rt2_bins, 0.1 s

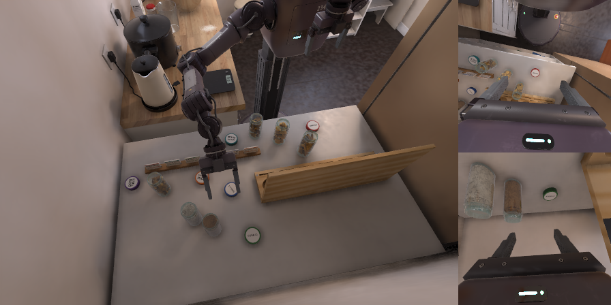R 662 -517 195, 78 -6 -62, 8 100 0, 80. L 306 -37 350, 0 0 -100, 0 100 0, 110. Base. Camera 901 -541 862, -49 11 -87, 28 96 -4

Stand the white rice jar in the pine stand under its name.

0 126 124 127 128 132 128 70 128 128 128 128 128 128 0 128 128 128
